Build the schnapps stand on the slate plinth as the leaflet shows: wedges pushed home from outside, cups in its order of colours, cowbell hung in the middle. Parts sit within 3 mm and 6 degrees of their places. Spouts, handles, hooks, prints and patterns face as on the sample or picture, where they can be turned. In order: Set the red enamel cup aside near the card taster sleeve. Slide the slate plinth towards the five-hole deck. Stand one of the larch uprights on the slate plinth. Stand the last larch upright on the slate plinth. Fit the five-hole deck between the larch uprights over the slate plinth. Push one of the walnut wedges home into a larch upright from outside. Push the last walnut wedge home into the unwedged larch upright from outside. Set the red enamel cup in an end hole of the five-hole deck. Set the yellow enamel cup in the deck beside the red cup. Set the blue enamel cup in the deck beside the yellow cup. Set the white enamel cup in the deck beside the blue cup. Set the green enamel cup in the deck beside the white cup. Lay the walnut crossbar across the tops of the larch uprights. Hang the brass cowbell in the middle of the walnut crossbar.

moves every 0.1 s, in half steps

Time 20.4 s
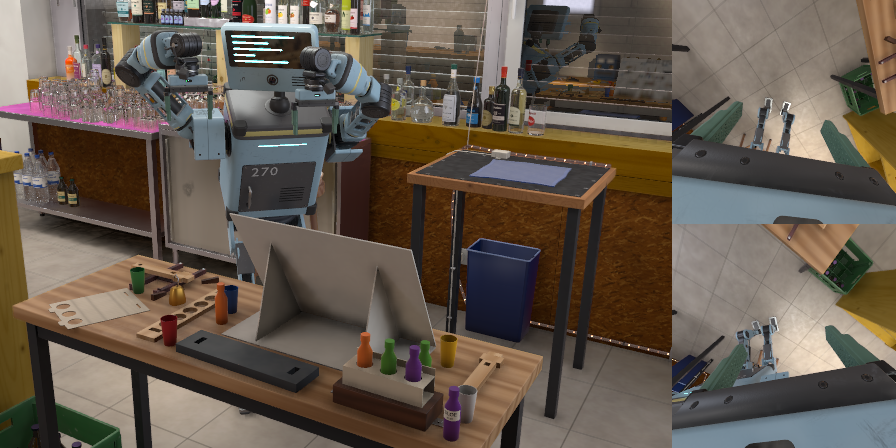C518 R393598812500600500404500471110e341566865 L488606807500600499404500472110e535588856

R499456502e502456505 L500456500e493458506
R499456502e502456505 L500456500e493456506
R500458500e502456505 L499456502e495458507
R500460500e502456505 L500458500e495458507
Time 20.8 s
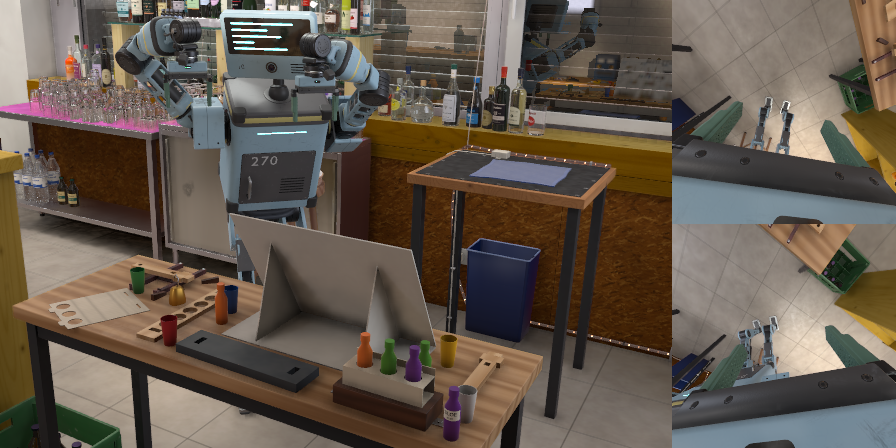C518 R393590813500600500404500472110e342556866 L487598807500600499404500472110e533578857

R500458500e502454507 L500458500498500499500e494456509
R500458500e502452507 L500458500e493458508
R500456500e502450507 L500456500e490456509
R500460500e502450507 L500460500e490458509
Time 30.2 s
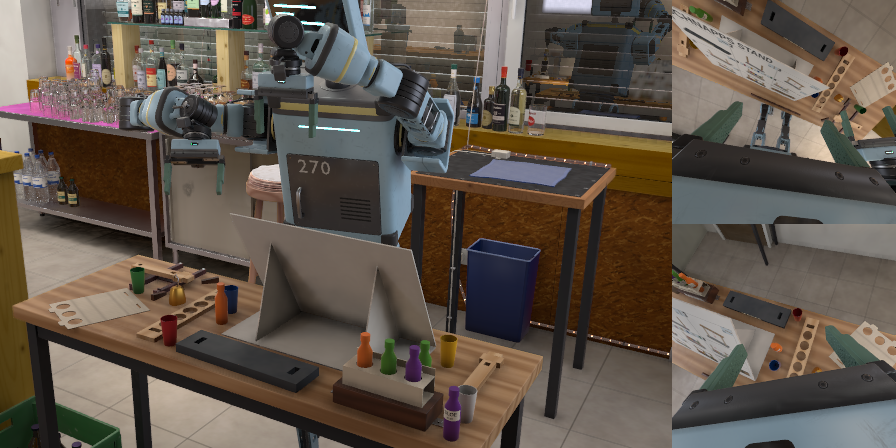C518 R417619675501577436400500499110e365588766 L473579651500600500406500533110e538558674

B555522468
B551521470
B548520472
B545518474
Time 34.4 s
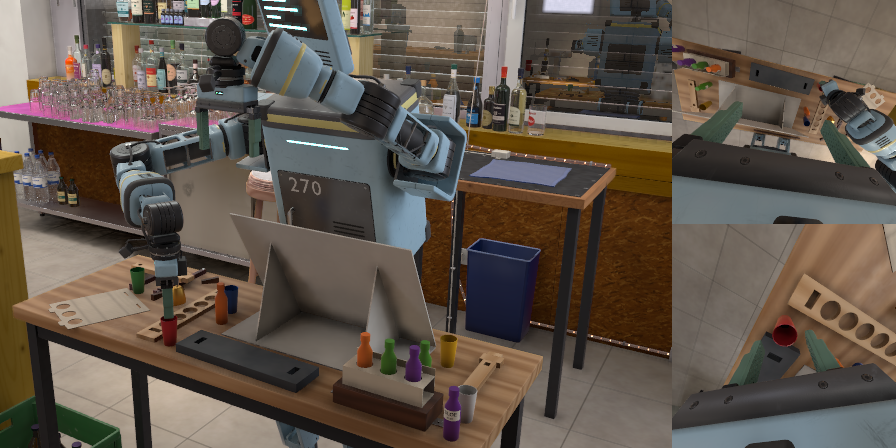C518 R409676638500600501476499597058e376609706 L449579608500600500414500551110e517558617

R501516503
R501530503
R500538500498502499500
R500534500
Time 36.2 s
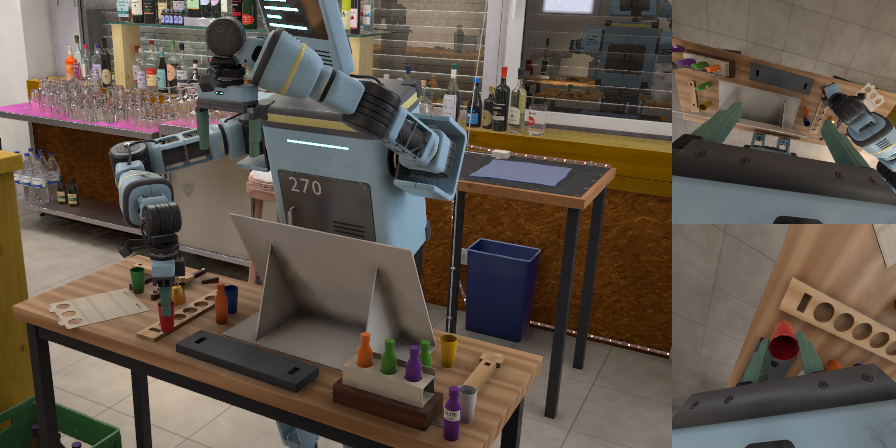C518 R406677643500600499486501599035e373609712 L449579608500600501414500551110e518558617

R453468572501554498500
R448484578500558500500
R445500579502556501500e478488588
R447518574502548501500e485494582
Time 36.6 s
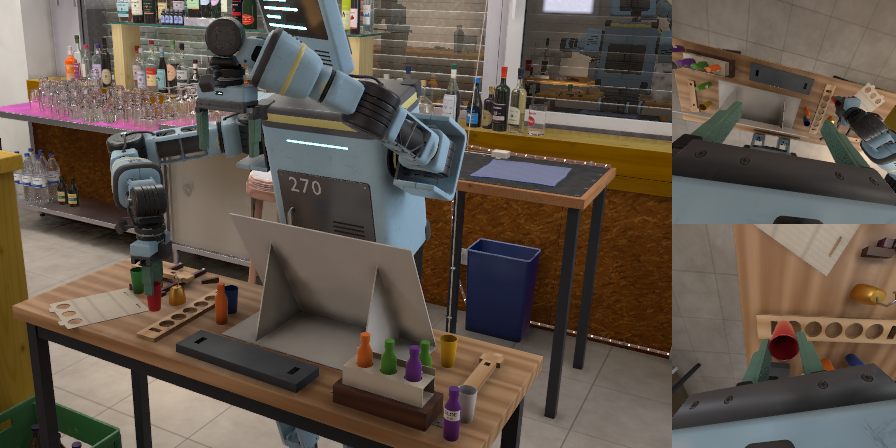C518 R395673660500600500528500596035e367606731 L449579608500600500414500551110e518558617

R454530563500536500500e492502570
R471532542500520500500
R486526518500508500500
R496516505
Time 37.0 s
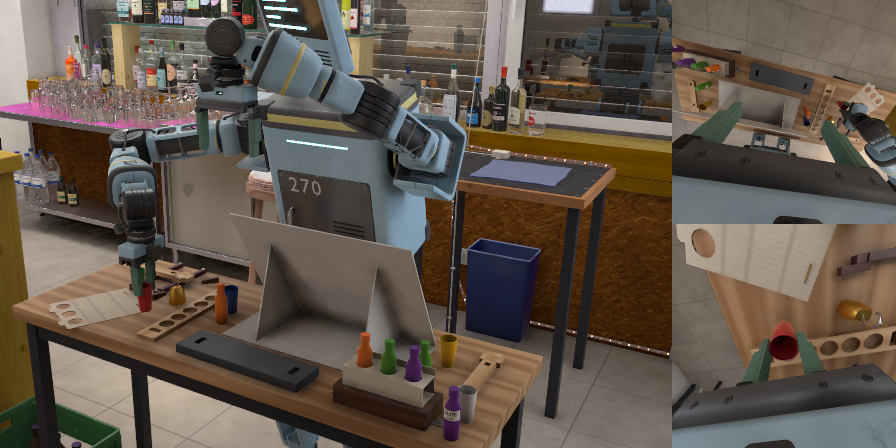C518 R388678669500600499544500590035e366607741 L449579608500600500414500551110e518558617

hold
R500500500500500500500
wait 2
R501502498
R501508498502500501500
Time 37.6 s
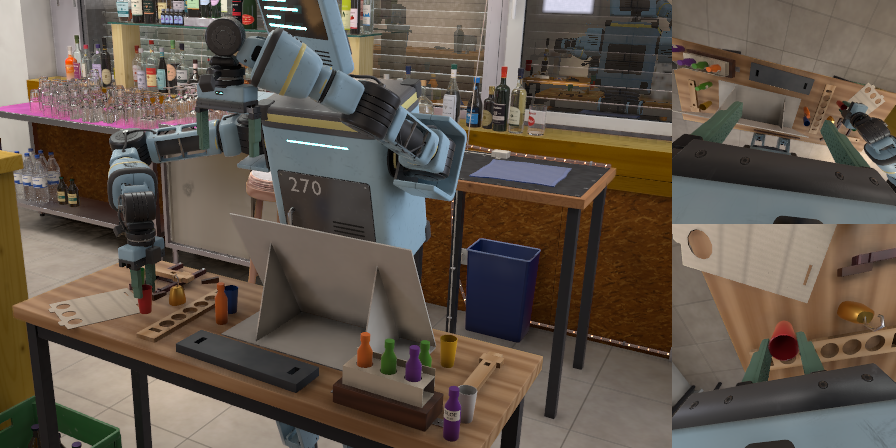C518 R388680670500600500545500589035e366607741 L449579608500600500414500551110e517558617

R503518499
R502522501
R500522500
R500518500
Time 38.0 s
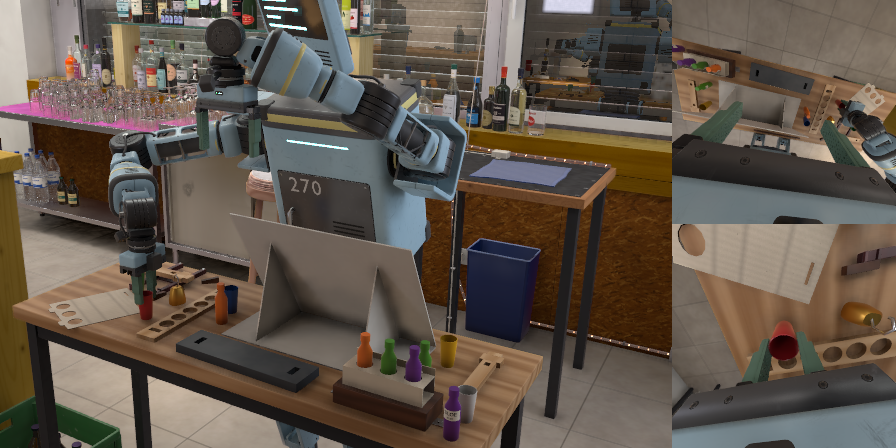C518 R388684669500600501545499589035e367609740 L449579608500600500414500551110e517558617

hold
R500502500
hold
hold
hold
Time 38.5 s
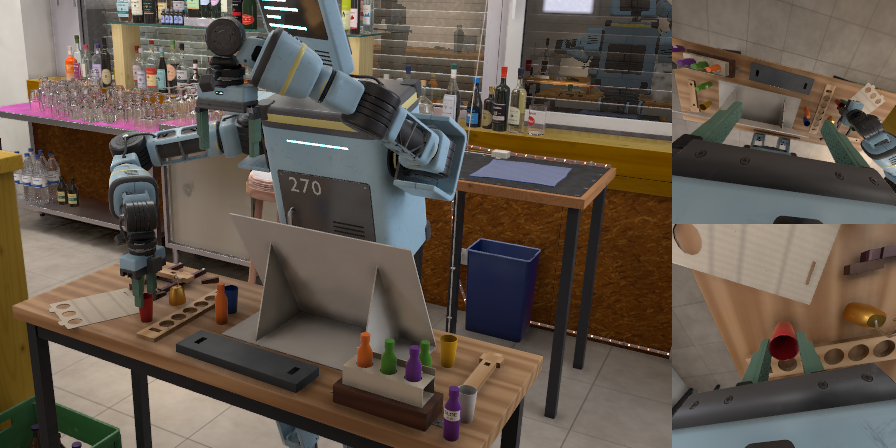C518 R388685669500600501545499589035e367609740 L449579608500600500414500551110e517558617

R500500500500500500515
hold
hold
hold
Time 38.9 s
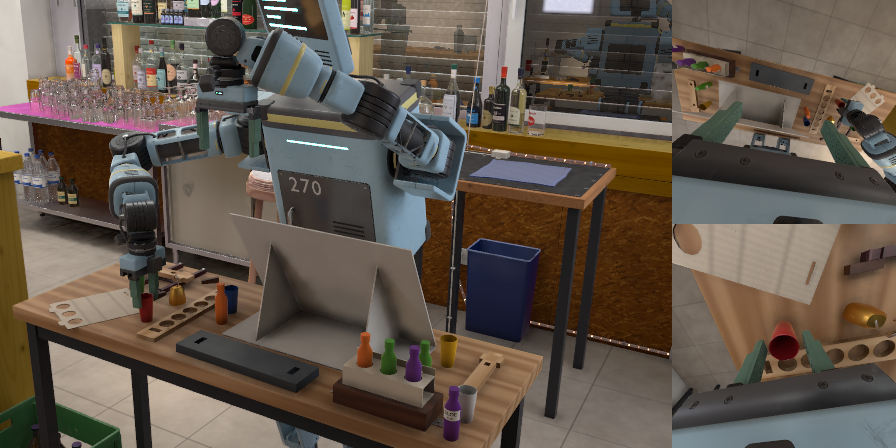C518 R388685669500600501545499589050e367609740 L449579608500600500414500551110e517558617

R500494500
R500480500
R503466499
R507458494
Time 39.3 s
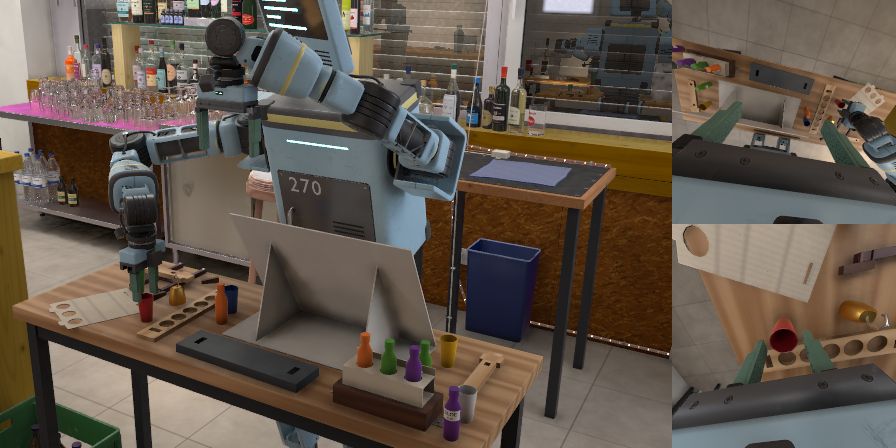C518 R389680669500600501545500589050e366608740 L449579608500600500414500551110e517558617

R526464478499500497500
R552474456496502494500e502496456
R572486438492504488540e507502445
R587494427487504478540e512514442
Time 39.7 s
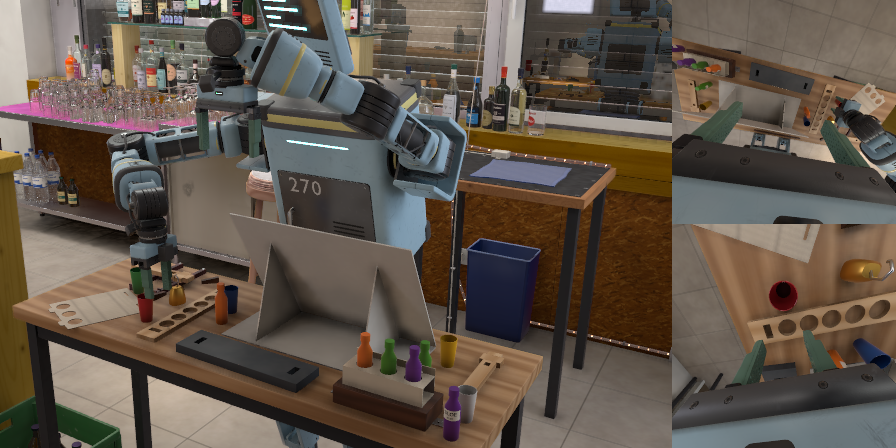C518 R401675659507600496546500589060e367607732 L449579608500600500414500551110e517558617

R593502423482504469540e513524449
R589510426479506466533
R583514425479508466500
R587518420481506467500
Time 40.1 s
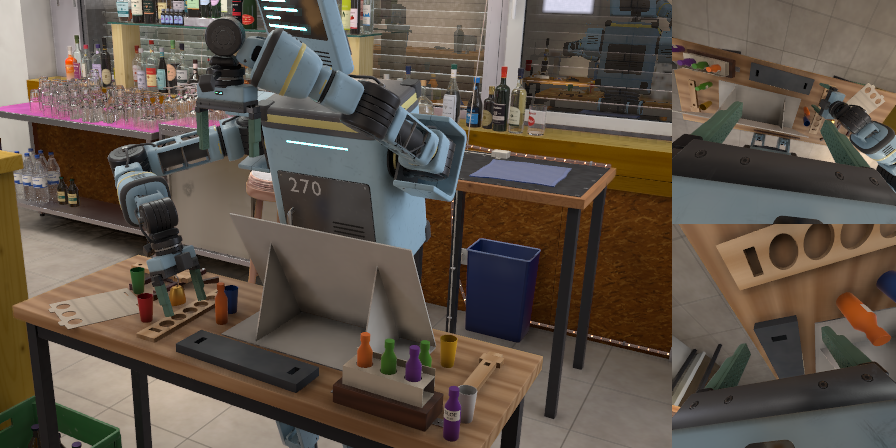C518 R420677642530593481551501586100e370614722 L449579608500600500414500551110e517558617

R586526422485504473500
R576530431488504480500e534536447
R557530447492502486500
R534526468
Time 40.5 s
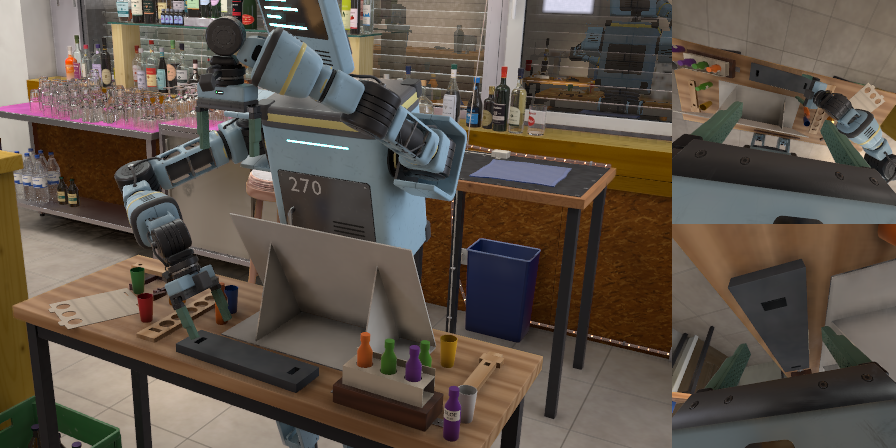C518 R435683628542587475552499585100e377622711 L449579608500600500414500551110e518558617

R516522487
R504510495498500499500
hold
hold
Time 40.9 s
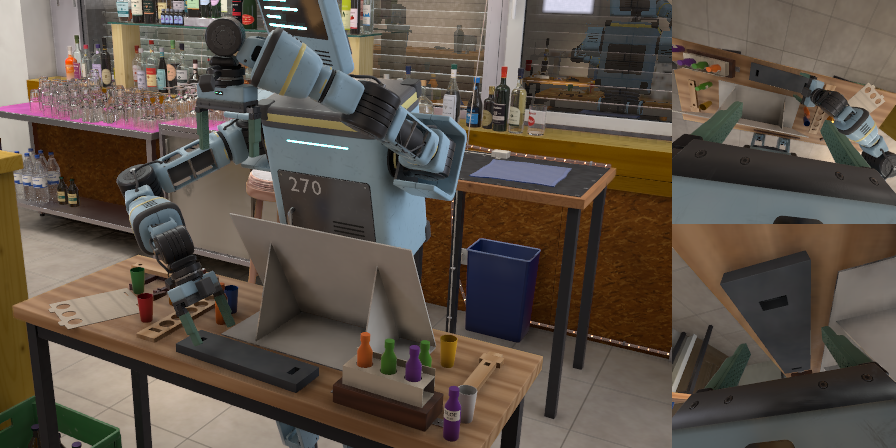C518 R437685627543587474552500585100e379624709 L449579608500600500414500551110e517558617

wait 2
R499508502
R499518502499502502500
R499532502
R500540500
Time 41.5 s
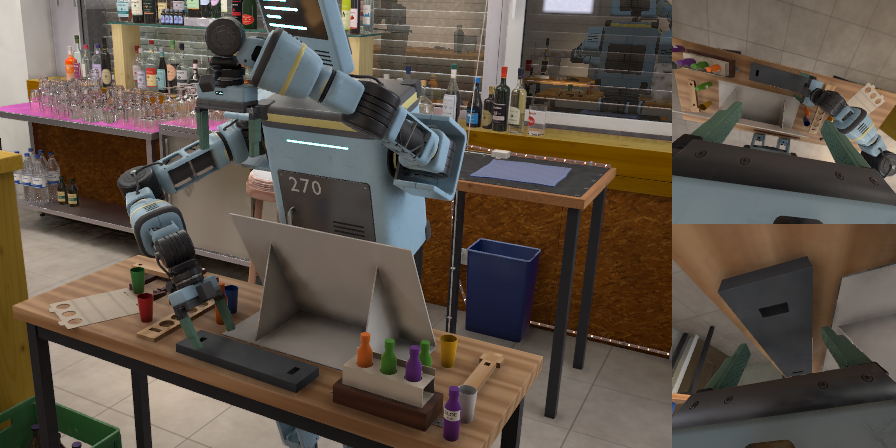C518 R436689628542587473553500585100e380626710 L449579608500600500414500551110e517558617

R500536500
R500522500
R500510500
hold
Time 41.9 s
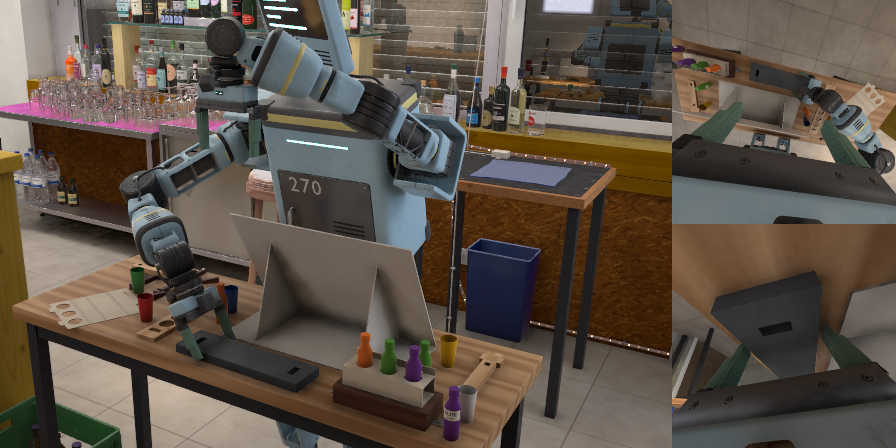C518 R436695628542587473553500585100e381629710 L449579608500600500414500551110e517558617

hold
R500500500498500499460
R500500500498500499460
R500500500500500500460
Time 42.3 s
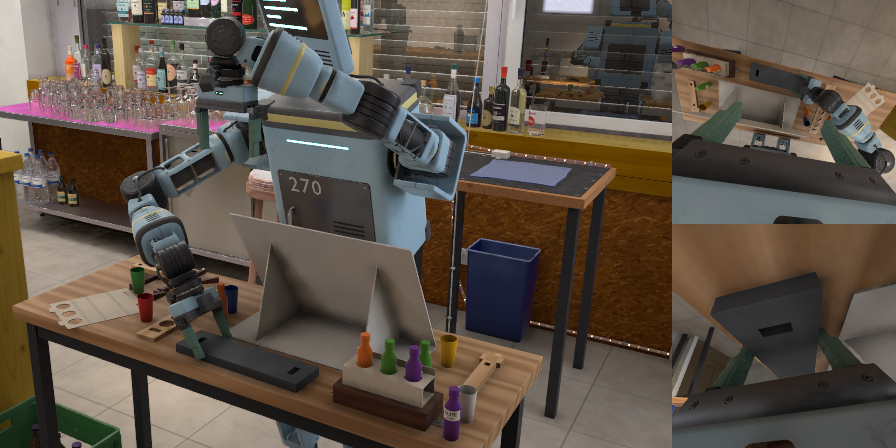C518 R436695628542587473553501585085e381629710 L449579608500600500414500551110e517558617

R500500500500500500490
R500500500500500500490
R500500500500500500490
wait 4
R497500501
R492500503
R482498508
R471498512
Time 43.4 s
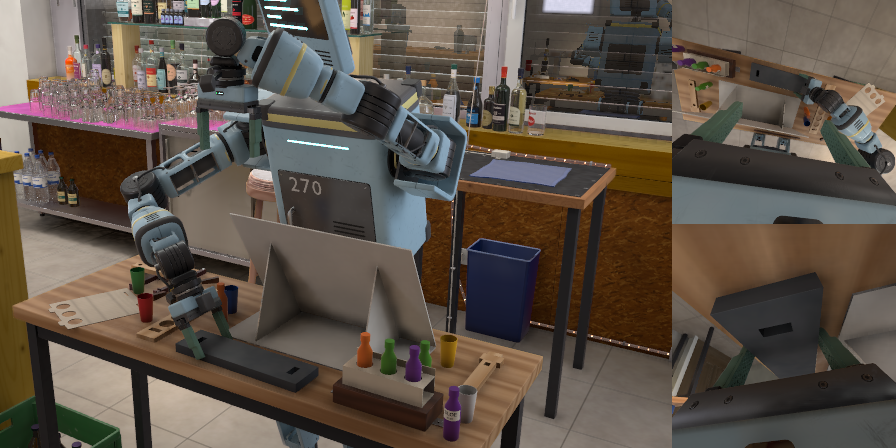C518 R436695628543586473553501585085e381629711 L449579608500600501414500551110e518558617

R461498517
R457498517499500502500e482486523
R452498518
R455496517
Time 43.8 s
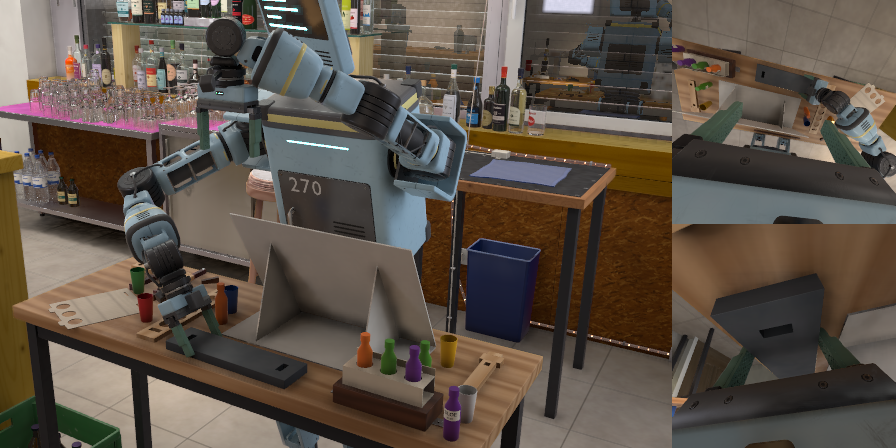C518 R430695631543586474552500585085e378628715 L449579608500600501414500551110e517558617

R460496514
R464496514499500502500
R470496510
R476496508
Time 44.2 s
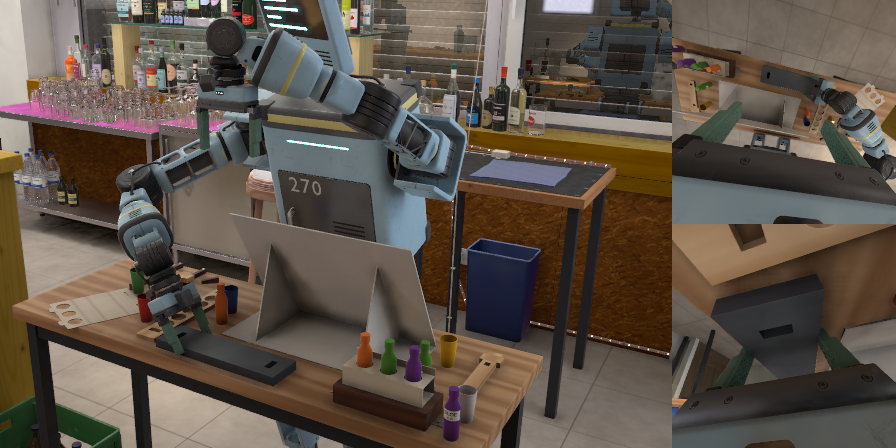C518 R423695634543586474552500586085e376627719 L449579608500600500414500551110e517558617

hold
hold
hold
hold
R494494500499502502514
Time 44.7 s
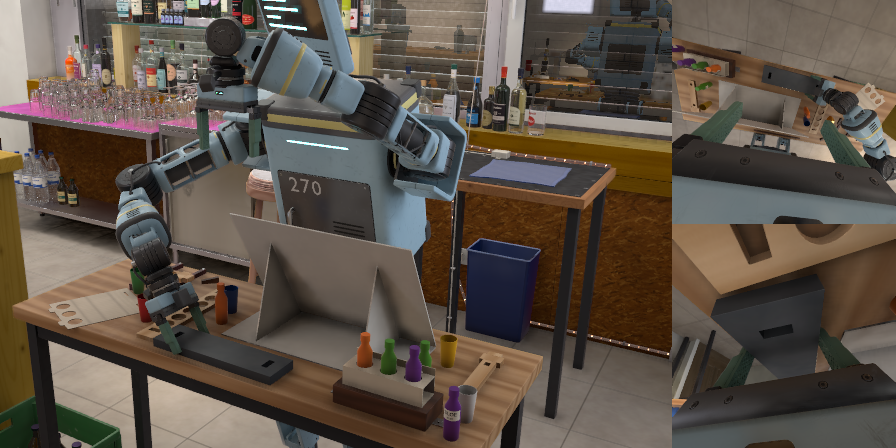C518 R422695634543586474552500586085e376627719 L449579608500600500414500551110e517558617

hold
hold
hold
R497494503 L507502503
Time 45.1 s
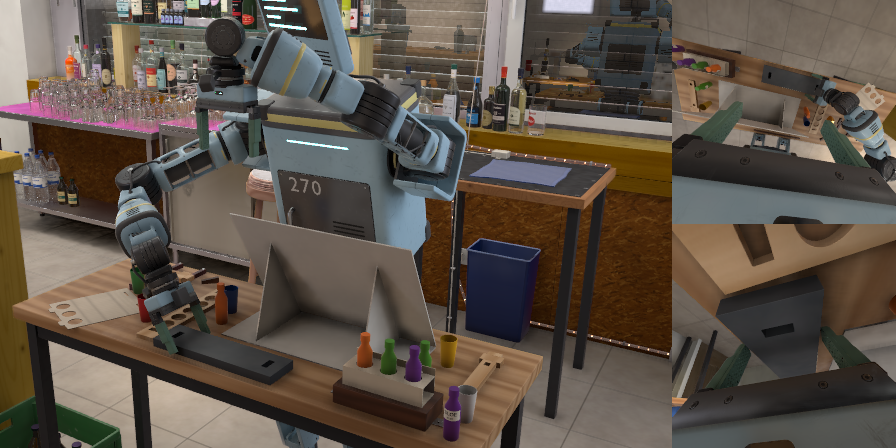C518 R421694634542587474552500585099e376626720 L449579608500600500414500551110e517558617

R489480506 L520504510e529494488
R483466517 L542510523e560482478
R479456531 L570516536e589468475
R477454558499500497500 L592522545500500500500e611460479
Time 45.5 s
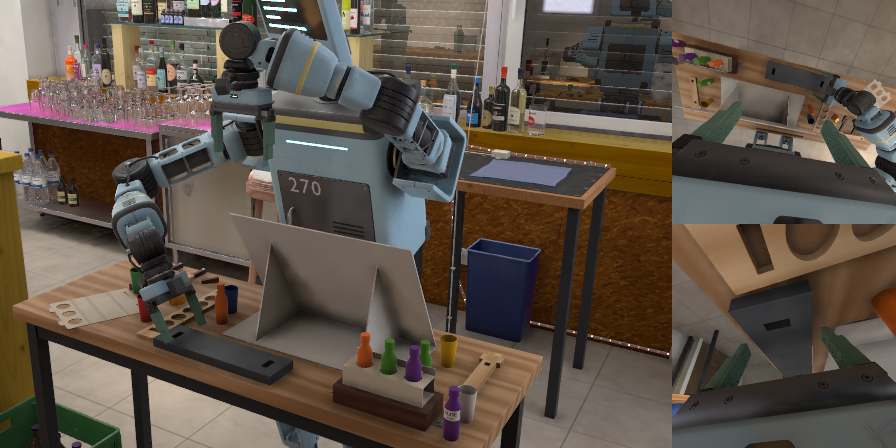C518 R418688638542587474552500585099e373623724 L458581613500600500414500551110e529555613

R475454587497498497500e487480544 L607526551e621470483
R475458608496498494460e474462615 L613530551e617492481
R478466622495498491460 L615536547e607514480
R474462621494498489460 L614530543e606516488
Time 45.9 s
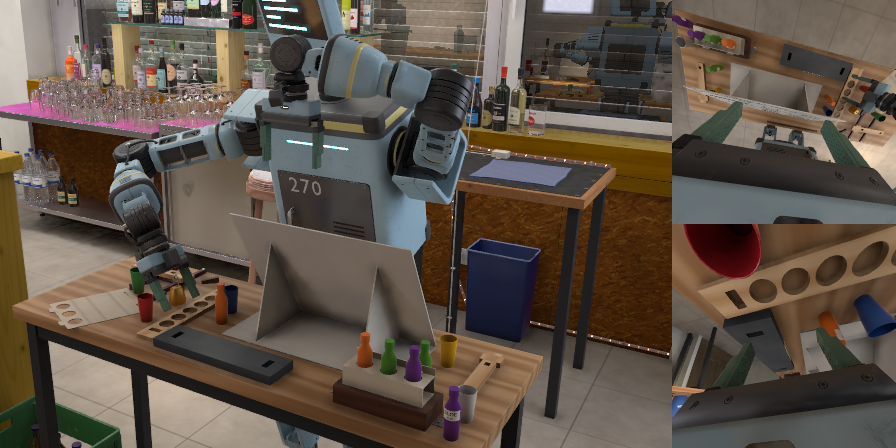C518 R413679660546584471552501586079e368614748 L481588623500600500414500551110e555552609

R474466621494498487467 L615534536e607520495
R472472620494498487500 L615538530501500498460e610526500
R470480621494496487500 L615542524501500498460
R465486622494496489500 L616542516501500498460
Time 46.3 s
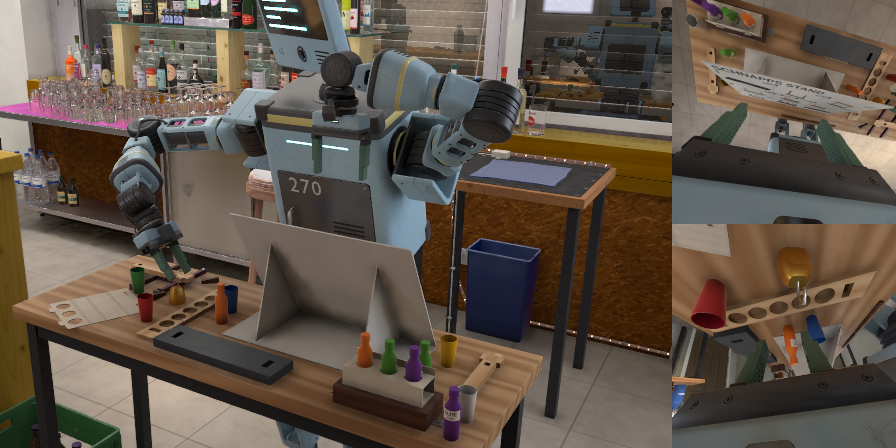C518 R406672687554578468551500586046e372602776 L506596630500600500414500551090e579558609

R463498623494496489500 L616548507503500497460
R461510622494498489500 L615554498509500495471e614566528
R461518620495498490500 L610558487514498491500e610570537
R462524612497498492500 L605562479518498488500
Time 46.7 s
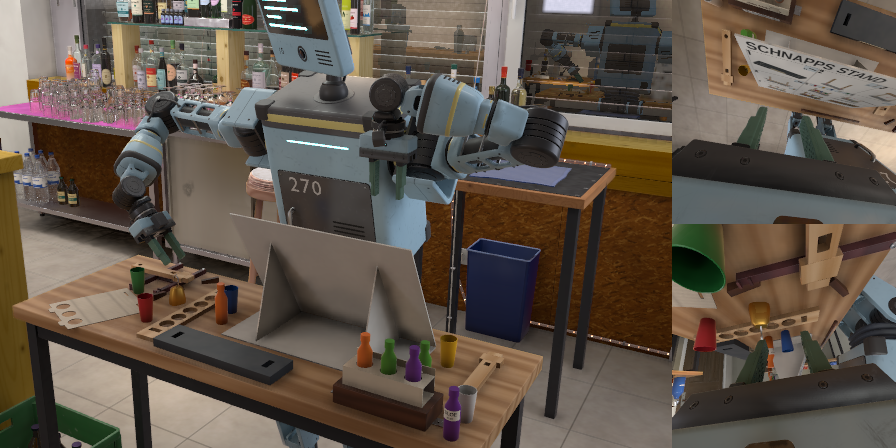C518 R398673713560572465550501587046e381589793 L531608631503600506414499551047e603572615

R465532606 L600566469523500485500
R472534582e516494519 L593568461526500484500
R483532549500498500500 L588572455526500484500
R491522522 L583576453526500482500
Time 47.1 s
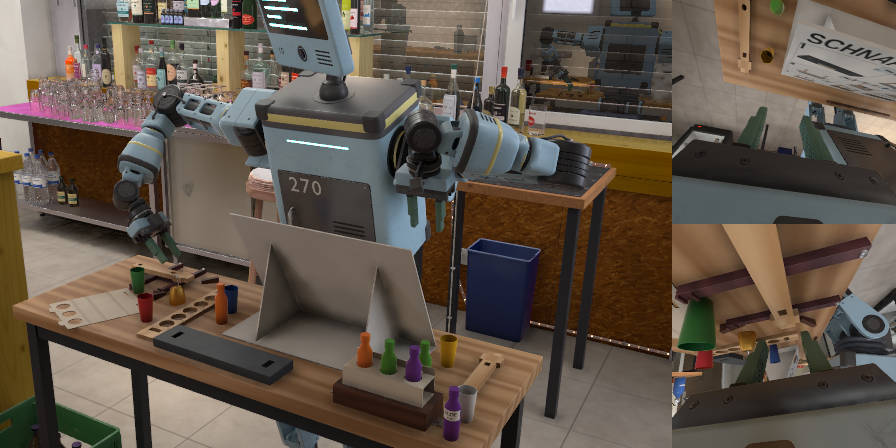C518 R392680731562570464549501587046e385587798 L552623623513596525414498550047e618588624

L577580453526500482500
L571586451524500484500
R500502500 L564592452524500484500
R500502500 L556596455526500484500
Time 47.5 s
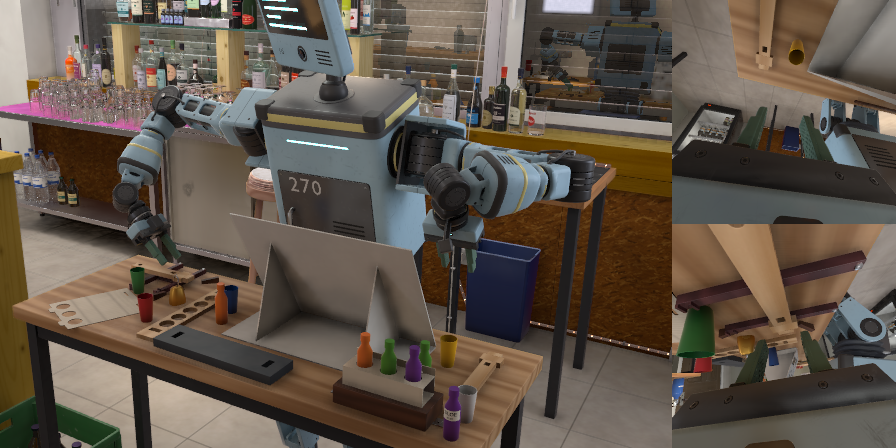C518 R392681732562570465549501587046e384587797 L568642614524587543413499550047e622594628

L548600459526500484500
L540606464523500485500
L531614469520502487500e456514455
L525614475515502489500
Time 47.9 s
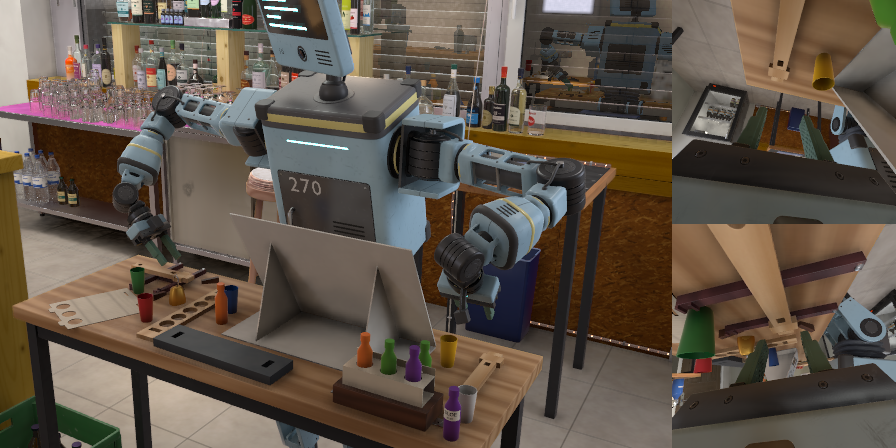C518 R392682732562570465549501587046e384587797 L576662607531576557413499549047e615597620

L515606482507500492500
L507588492503500497500
L501560496
L501532498
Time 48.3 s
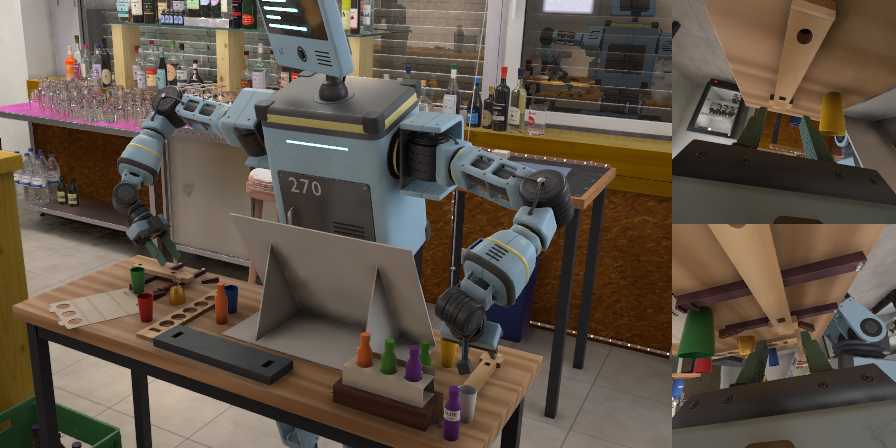C518 R392682732562570465549501587046e384587797 L579682604535570562413500550047e607602614

L500512500
hold
L500500500
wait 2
R500508500 L503508499
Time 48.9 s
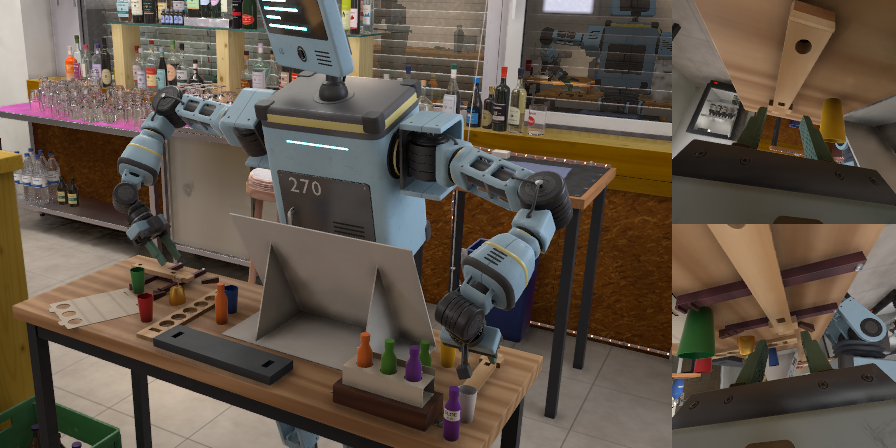C518 R392682732562570465549501587046e384587797 L579685604535571561413500550047e607603614

R500518500 L505518498
R499532502503498499500 L504532500
R500542500 L502542501
R498536499 L500538500
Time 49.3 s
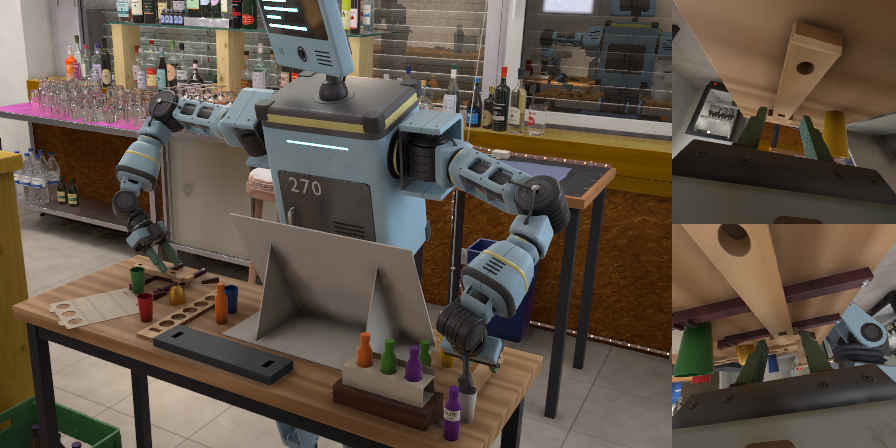C518 R392687732562570466548500588046e382591794 L580690604535571561413500550047e604605612

R500522500 L501524498
R499512502 L500512500500500500500
hold
R500500500
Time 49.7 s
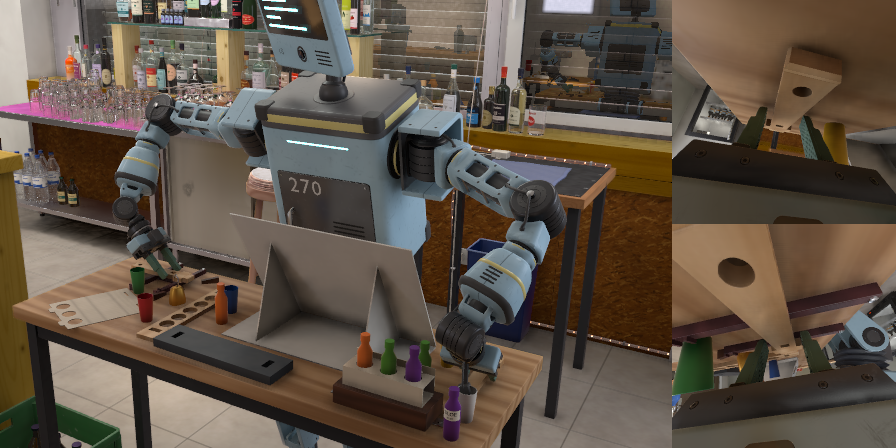C518 R392691732562570466548499588046e380592793 L580695604535570562413500550047e603607612

R501500498500500500460 L500500500500500500460
R500500500500500500460 L500500500500500500460
R500500500500500500460 L500500500500500500460
R500498500500500500470
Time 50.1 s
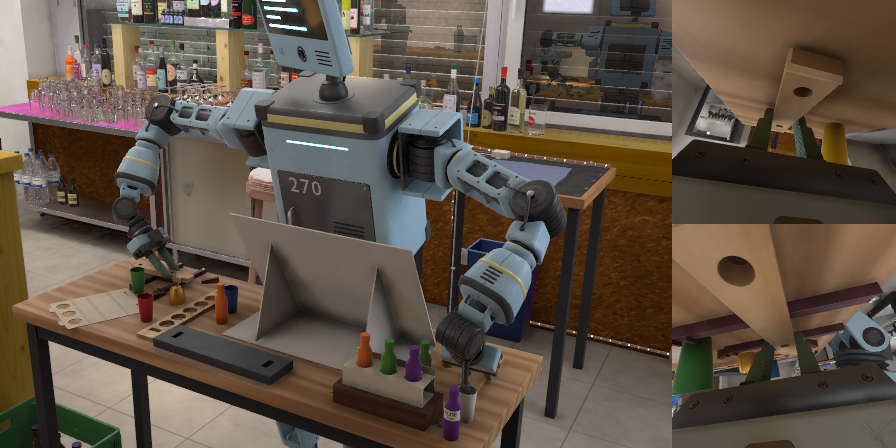C518 R392691732562570466548499588030e380592793 L580695604535570562413500550029e603607612

hold
R500500500
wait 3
Le493490495
Le488482491
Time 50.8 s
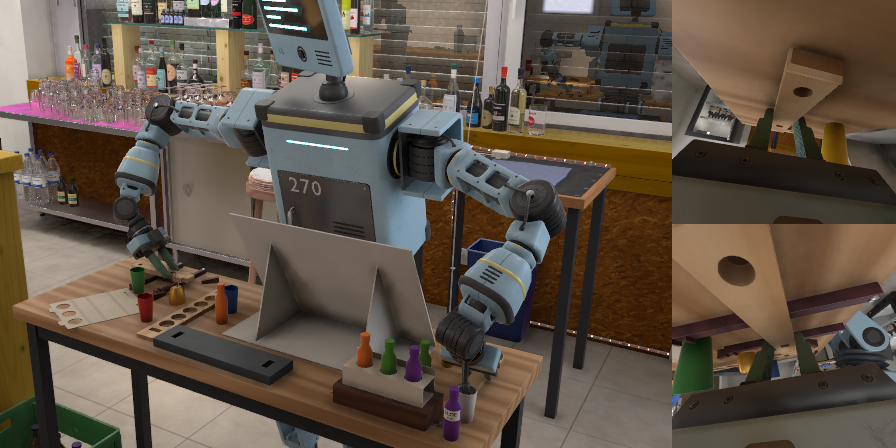C518 R392691732562570466548499588030e380592793 L580695604535570561413500550029e602606611

Le487482489
Le487482489
Le484482487
Le485480490
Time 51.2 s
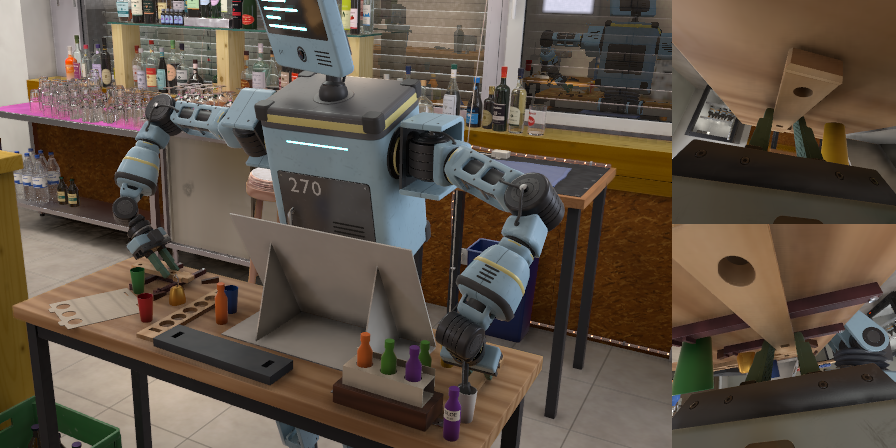C518 R392691732562570466548499588030e380592793 L580695604535571561413500550029e599602609

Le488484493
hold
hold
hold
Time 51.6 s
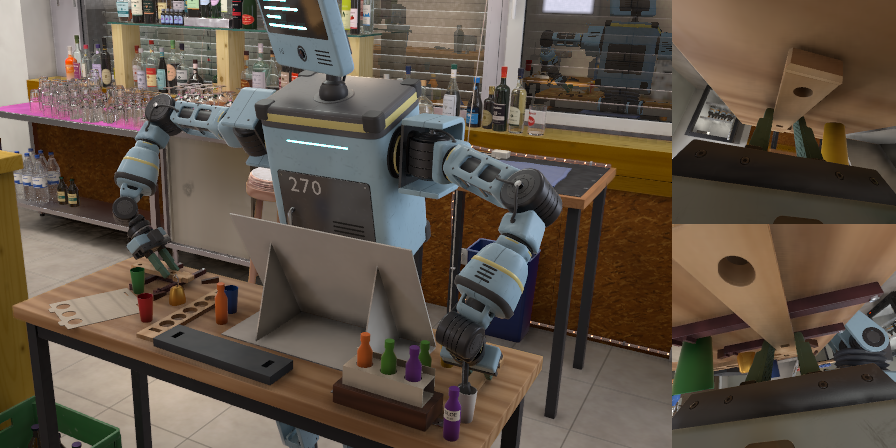C518 R392691732562570466548499588030e380592793 L580695604535571561413500550029e598600608

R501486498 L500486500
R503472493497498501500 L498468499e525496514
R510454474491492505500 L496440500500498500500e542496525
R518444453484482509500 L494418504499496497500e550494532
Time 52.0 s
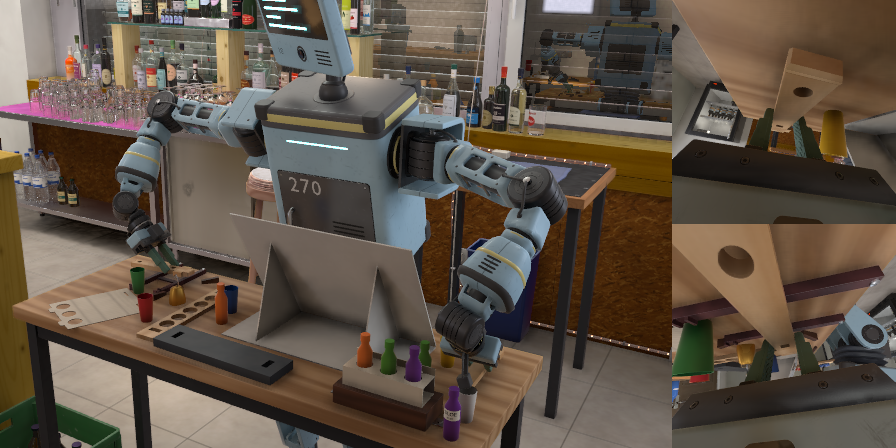C518 R393686729562570466546503589031e382590795 L580688604535571562413500549029e603599611

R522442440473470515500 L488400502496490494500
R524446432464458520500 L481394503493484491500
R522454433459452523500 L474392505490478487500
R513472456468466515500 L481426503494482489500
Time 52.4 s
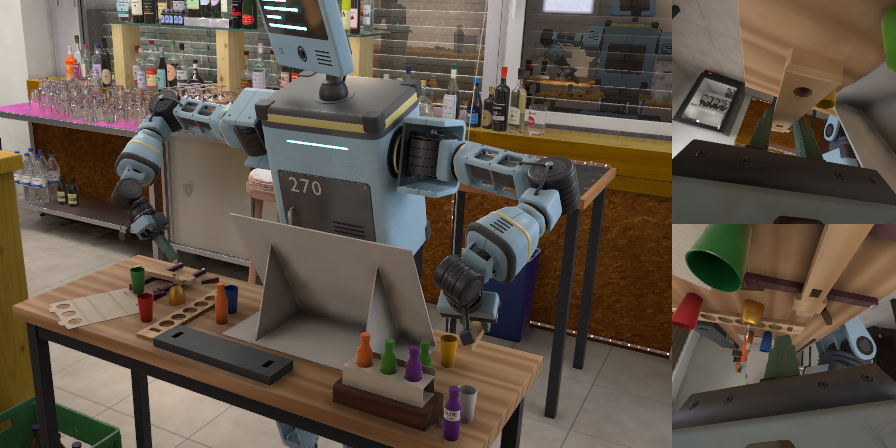C518 R398674716562571466516531594000e382590794 L576666605532572561408508539029e612595617

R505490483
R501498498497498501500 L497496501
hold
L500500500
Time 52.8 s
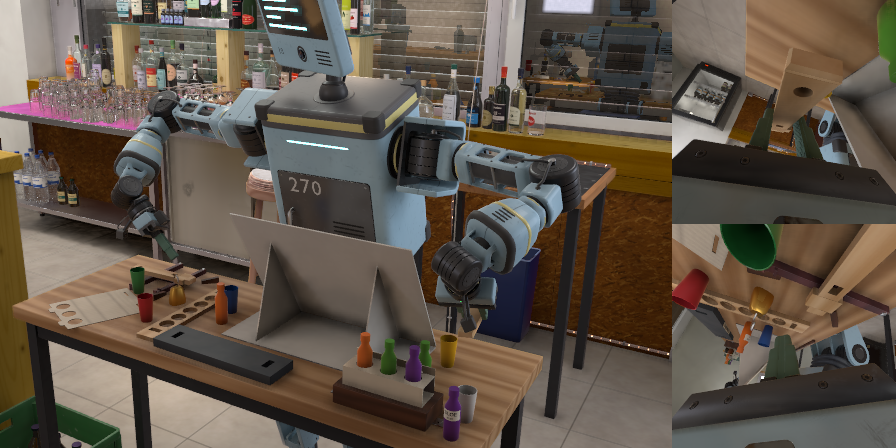C518 R398672713562571466510537592000e381590794 L575662605532572562407510536029e612594618

R499500502 L500500500
R496504511503504499500
R492506525508508497540
R489510539520520488540
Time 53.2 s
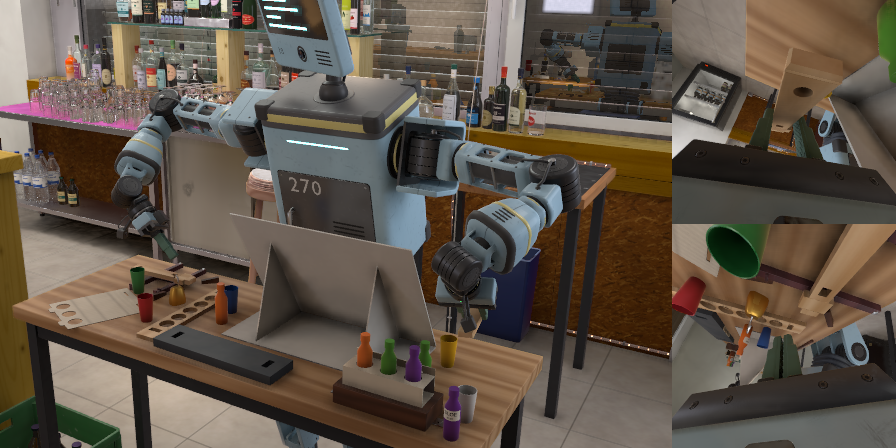C518 R397673717562571466515532593009e382589795 L575662605532572562407510536029e612594618

R485516548531534482540
R483526549536538480530
R485532544536536480500
R488532530525526486500
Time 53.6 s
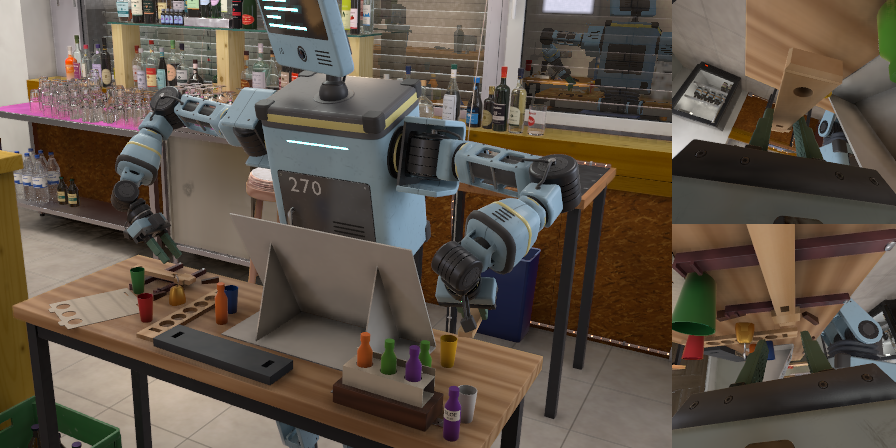C518 R394678726563570467540507591046e383588796 L575662605532572562407510536029e612594618

R493526517513514494500
R498514506505504498500
hold
hold
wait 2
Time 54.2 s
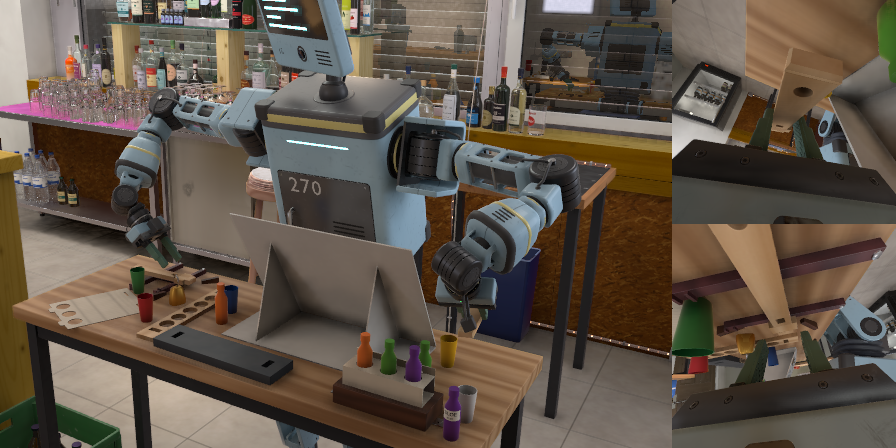C518 R393682728563570467546500589046e382588795 L575662605532572562407510536029e612594618

R500508500
R500518500
R500532500
R499542502501502503500
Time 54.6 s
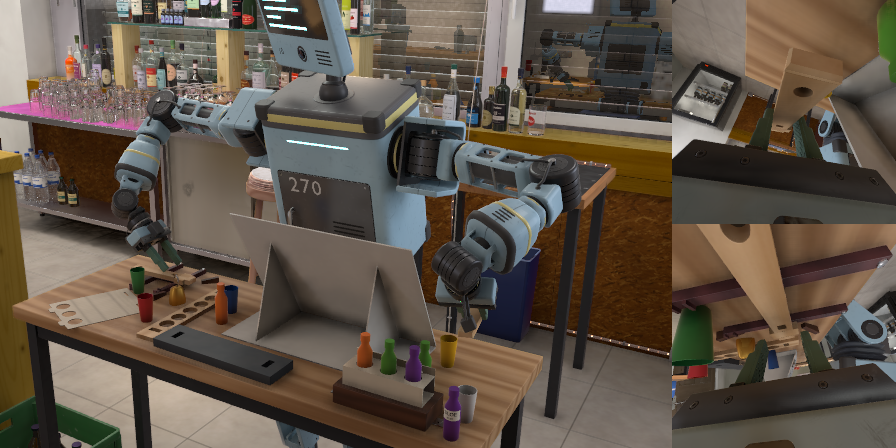C518 R393686728563570467546500589046e381590793 L575662605532572562407510536029e612594618

R499536502
R500524500500500500500
hold
R500502500
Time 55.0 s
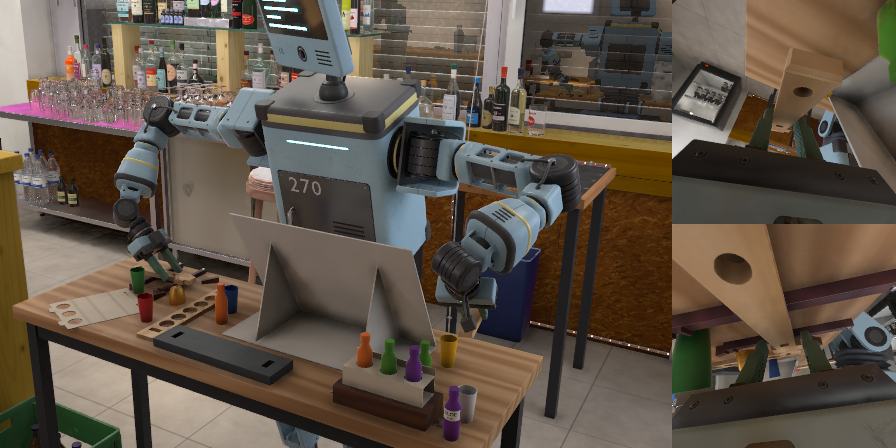C518 R394691728563570467546500589046e379593791 L575662605532572562407510536029e612594618

hold
R498500499500500500460
R498500499500500500460
R500500500500500500460
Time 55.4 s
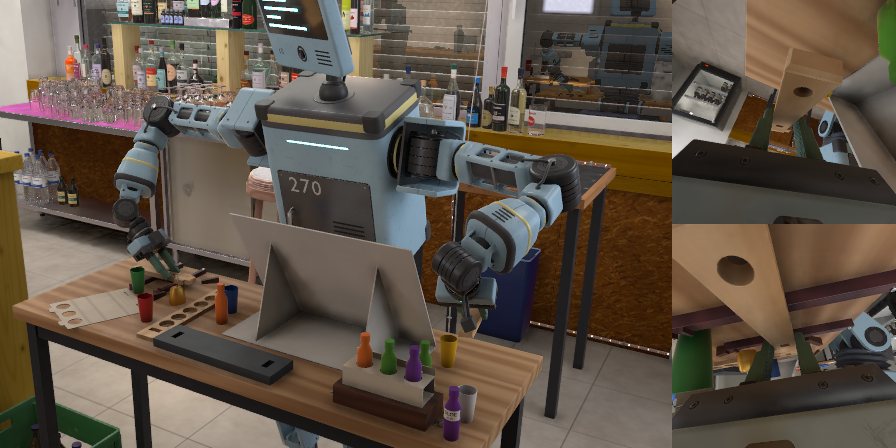C518 R393691728563570467546500589030e379593791 L575662605532572562407510536029e612594618

R500500500500500500470
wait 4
R501488498 L500486500
R502472494497498501500 L498468499
R505452481491492505500 L487442499
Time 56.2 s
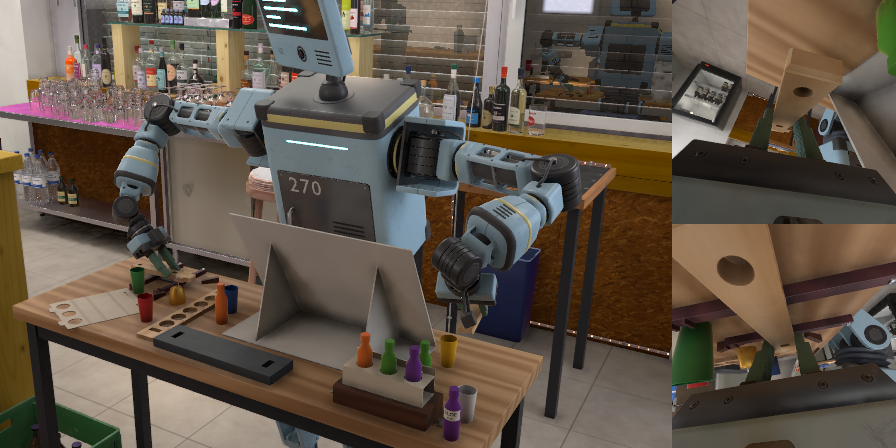C518 R393689728563571467546500589030e380592792 L574660605532572562407510536029e613594618

R512438464486484509500 L477422498
R515442452479476511500 L470420495499496497500e487460490
R513456451473470513500 L468426494498492495500e479444488
R512462449468464515500 L464422494496488494500e477438489
